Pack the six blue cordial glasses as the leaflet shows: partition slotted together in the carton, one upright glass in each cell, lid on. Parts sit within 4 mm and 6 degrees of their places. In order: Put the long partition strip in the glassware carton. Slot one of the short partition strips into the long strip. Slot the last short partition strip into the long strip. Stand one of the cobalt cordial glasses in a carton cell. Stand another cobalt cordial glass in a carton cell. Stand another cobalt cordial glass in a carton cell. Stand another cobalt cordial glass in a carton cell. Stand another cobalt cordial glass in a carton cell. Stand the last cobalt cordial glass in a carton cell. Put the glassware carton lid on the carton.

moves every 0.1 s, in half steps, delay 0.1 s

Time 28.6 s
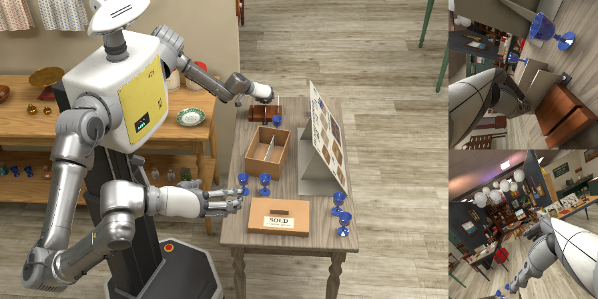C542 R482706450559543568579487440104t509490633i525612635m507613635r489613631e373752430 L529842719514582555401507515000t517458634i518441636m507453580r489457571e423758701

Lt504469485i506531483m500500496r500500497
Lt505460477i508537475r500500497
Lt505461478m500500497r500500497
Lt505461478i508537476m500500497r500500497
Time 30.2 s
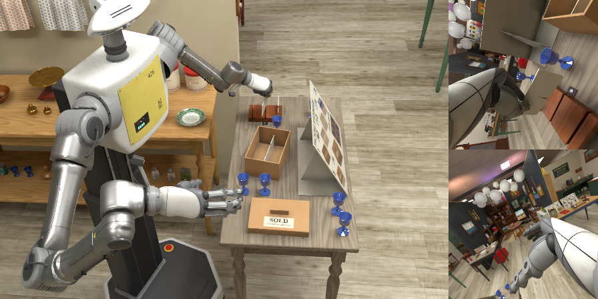C542 R482706450559543568579487440104t509490633i525612635m507613635r489613631e373752430 L530825707530581550409507542000t518455633i518444635m507452567r489454560e419742709

L498478446500538500500t505462478
L498480446502538499500t505463478
L497482444502538499500t505463478
L499482445499540498500t505463479
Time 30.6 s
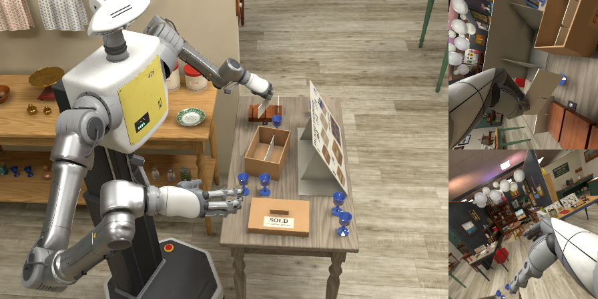C542 R482706450559543568579487440104t509490633i525612635m507613635r489613631e373752430 L530820695542580542424506564000t518455633i518443635m507452567r488454560e418738710

L499482445499540498500t505463479i508538475
L499484448500538500500t505463479
L499484448502538499500t505463479
L499486448500538497500t505463479
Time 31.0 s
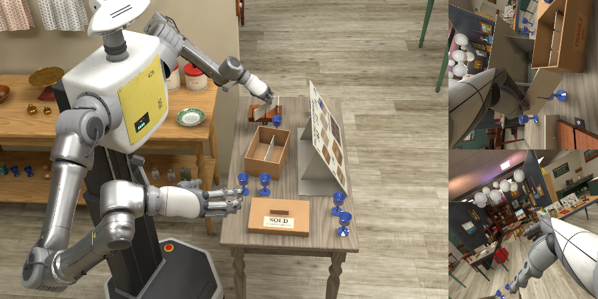C542 R482706450559543568579487440104t509490633i525612635m507613635r489613631e373752430 L530817683552580530444506583000t518455633i518444635m507452567r488454560e420735712

L501486446499538498500t505463479
L501486446499538498500t505463479
L501486446500538500500t505463479i508538475
L499488448500538500500t505463479e530500503
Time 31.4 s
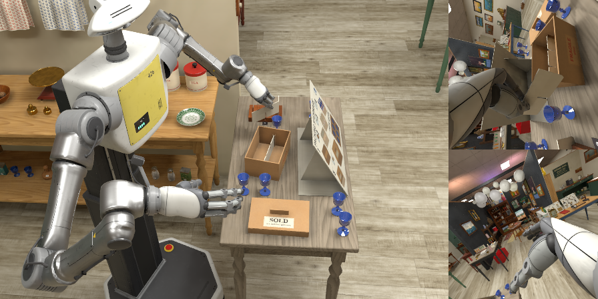C542 R482706450559543568579487440104t509490633i525612635m507613635r489613631e373752430 L531814671560579515468506595000t518455633i518444635m507452567r488454560e425734713

L501490446499538498500t505463479e531504502
L502492448499538498500t505463479e537504502
L502490448499538498500t505463479
L502492448499538498500t505463479
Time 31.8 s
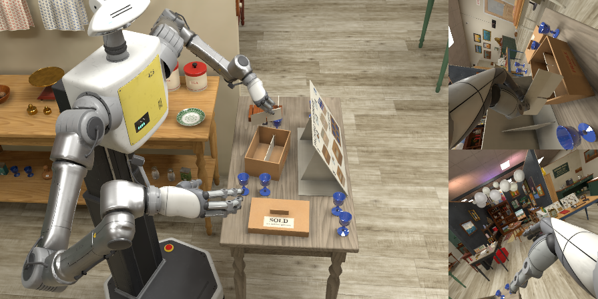C542 R482706450559543568579487440104t509490633i525612635m507613635r489613631e373752430 L532812659562578498495506600000t518455633i518444635m507452567r488454560e432734713

L501494446499538498500t505463479
L502498448499538498500t505463479
L502504448500538500500t505463479
L503510452500534500500t505463479
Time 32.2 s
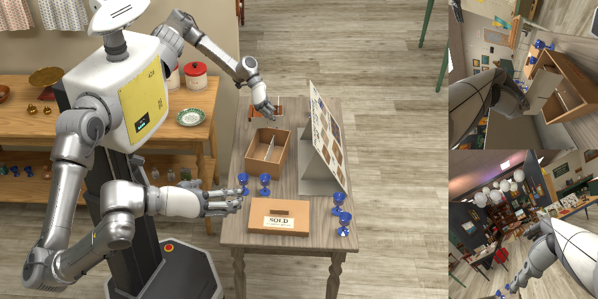C542 R482706450559543568579486440104t509490633i525612635m507613635r489613631e373752430 L532812647561577481522507597000t518455633i518444635m507452567r488454560e443735713

L502516466500524500500t505463479
L500518482500514500500t505463479
L498510491500506500500t505463479
Lt505463479
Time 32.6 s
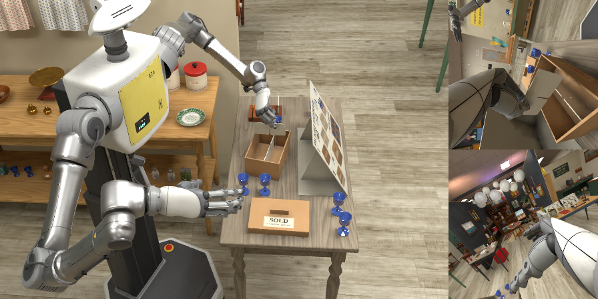C542 R483706450559543568579487440104t509490633i525612635m507613635r489613631e373752430 L533815640557577472537506593000t518455633i518444635m507452567r488454560e448738712

Lt505463479
Lt505463479
L498500501t505463479
L503504503496502501500t505463479
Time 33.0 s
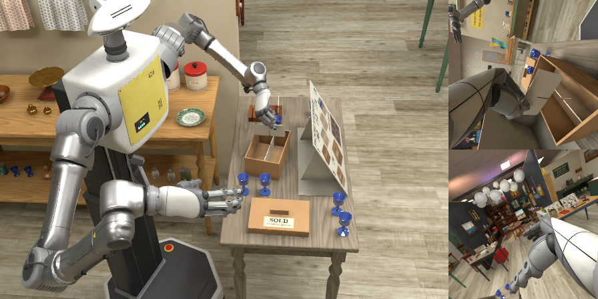C542 R482706450559543568579487440104t509490633i525612635m507613635r489613631e373752430 L533815640557577472537506593000t518455633i518444635m507452567r488454560e449738712

L504506505491504502500t505463479
L504508505493504504500t505463479
L503510503494504502500t505463479
L501512502t505463479
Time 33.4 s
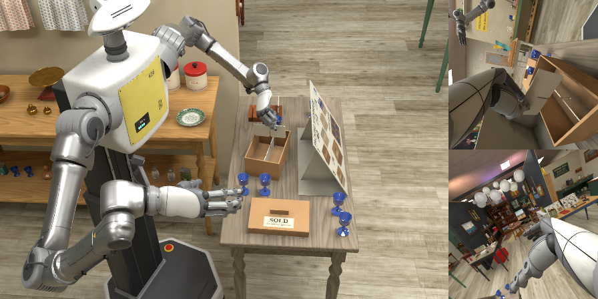C542 R482706450559543568579486440104t509490633i525612635m507613635r489613631e373752430 L534817641555577467539512591000t518455633i518444635m507452567r488454560e449742710

L497510500t505463479
L496508501t505463479
L496506501501500502500t505463479
L498508501501500504500t505463479
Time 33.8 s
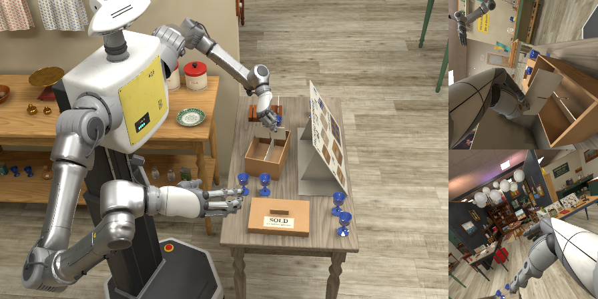C542 R482706450559543568579486440104t509490633i525612635m507613635r489613631e373752430 L533819641554577466539512591000t518455633i518444635m507452567r488454560e449744709

L503508500502500509500t505463479
L504510499504500510500t505463479
L504510499504500510500t505463479
L502514499502500506500t505463479
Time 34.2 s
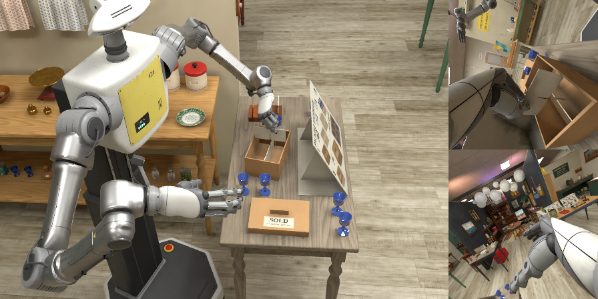C542 R482706450559543568579487440104t509490633i525612635m507613635r489613631e373752430 L534822640549581468539513591000t518455633i518444635m507452567r488454560e454743709

L502514499501500504500t505463479
L502514499t505463479
L500514500t505463479
Lt505463479
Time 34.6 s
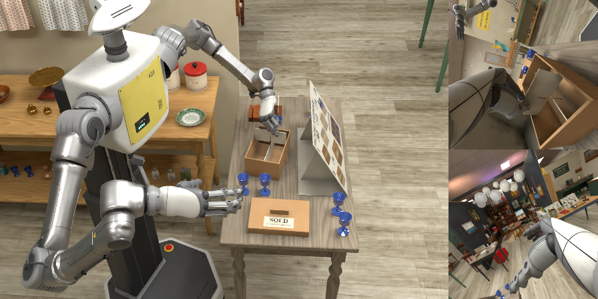C542 R482706450559543568579486440104t509490633i525612635m507613635r489613631e373752430 L535825640548582468538513591000t518455633i518444635m507452567r488454560e456745708

L497502500t505463479
Lt505463479
Lt505463479
Lt505463479
L499504498501498502500t505463479
L499510498t505463479
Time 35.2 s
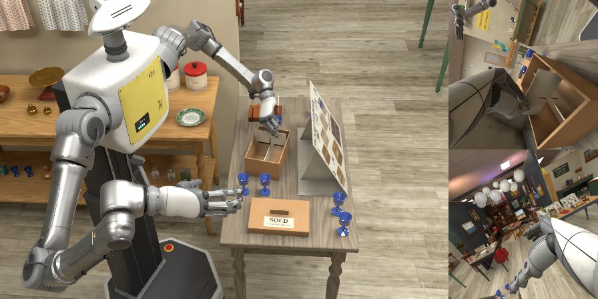C542 R482706450559543568579486440104t509490633i525612635m507613635r489613631e373752430 L535826640547582469538513592000t518455633i518444635m507452567r488454560e456745708

L497514500t505463479
L496516501502500499500t505463479
L497518500t505463479
L497522500t505463479
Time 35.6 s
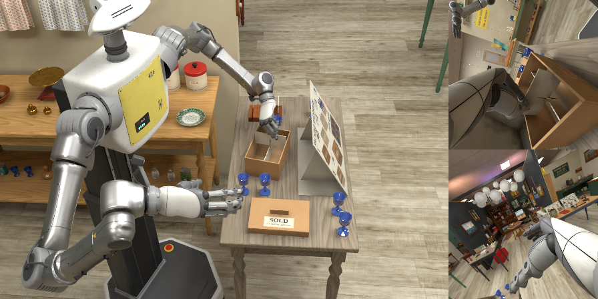C542 R482706450559543568579487440104t509490633i525612635m507613635r489613631e373752430 L535830640548582470538512592000t518455633i518444635m507452567r488454560e456747707

L498526501t505463479
L498528501t505463479
L498530501t505463479
L498532501t505463479
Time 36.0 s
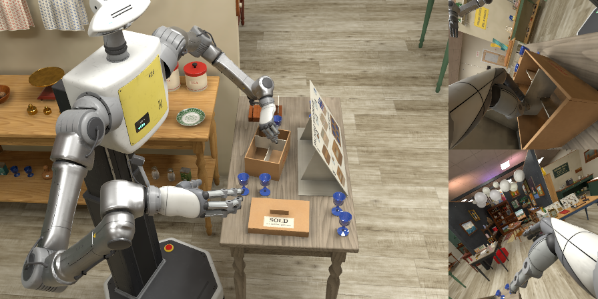C542 R482706450559543568579487440104t509490633i525612635m507613635r489613631e373752430 L535836640548582469538512592000t518455633i518444635m507452567r488454560e456752704

L497530500t505463479
L497528500t505463479
L497524500t505463479
L498516501t505463479
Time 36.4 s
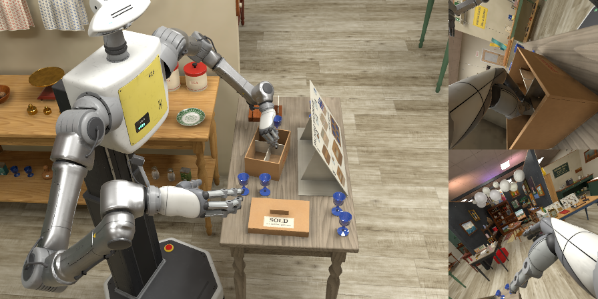C542 R482706450559543568579486440104t509490633i525612635m507613635r489613631e373752430 L535842640548582469538512592000t518455633i518444635m507452567r488454560e456756702

L498508501t505463479
Lt505463479
Lt505463480
Lt505463480
Lt504473487i506529484
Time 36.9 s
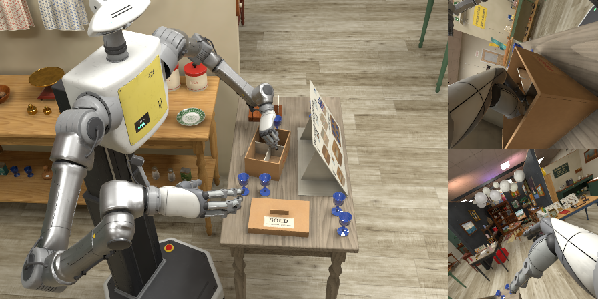C542 R482706450559543568579487440104t509490633i525612635m507613635r489613631e373752430 L535843640548582470538512592000t518455633i518443635m507452567r488454560e456757701

Lt501492497i501509497
Lt500500499i500499500
Lt500501500
L498496501i500500499
L500482500t500501500i500500499
L499464498t500502500i500497500
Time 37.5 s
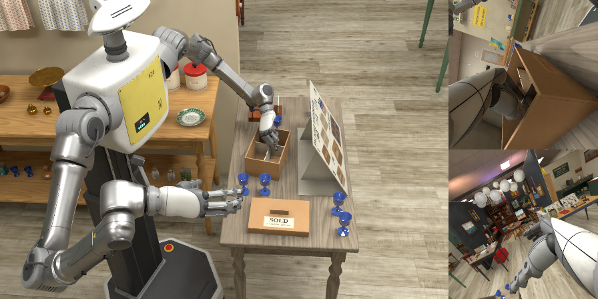C542 R482706450559543568579487440104t509490633i525612635m507613635r489613631e373752430 L535843640548582470538512592000t517458634i518441635m507452567r488454560e456756702

L497444500t499507500i499492500m500500502r500501504
L498434504500498500500t499504500i499495500r500502505
L500438518500490500500t499505500i499495500m500501507r500501506
L501446531499478498500t499505500i499495500m500501504r501501506
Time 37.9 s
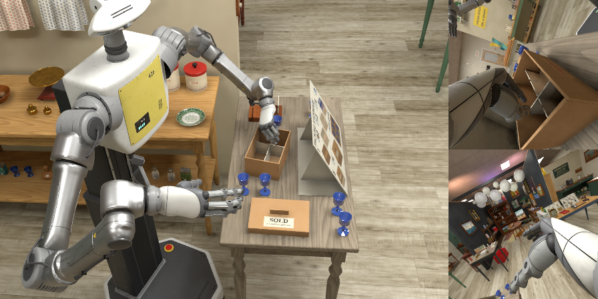C542 R482706450559543568579486440104t509490633i525612635m507613635r489613631e373752430 L535832641548583471536512592003t516463634i517435635m507452569r489455564e455747707

L501462544499468498500m499501508r501501505
L504476553500464500500t499503501r500501504
L503486556500462500500m500500506
L503488556502462499500m500500502
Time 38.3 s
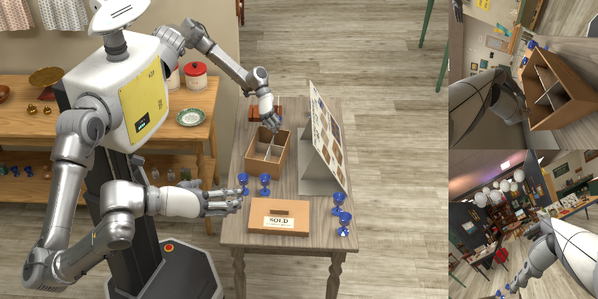C542 R482706450559543568579486440104t509490633i525612635m507613635r489613631e373752430 L536825650553583482515512598010t516468634i516430635m507453578r489457570e446742710

L505492557502460499500m500500502r500500501
L505494554502460499500
L505496554502460499500
L505496554502460499500
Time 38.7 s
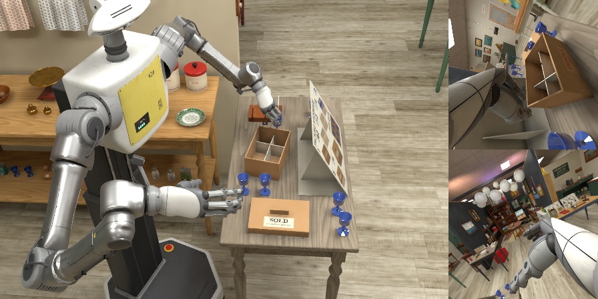C542 R482706450559543568579487440104t509490633i525612635m507613635r489613631e373752430 L537823662556583498487511599010t515468635i516430635m507454580r489457571e437741711

L503496556502460499500
L505498554502462499500
L506498556502462499500
L506500556503460497500
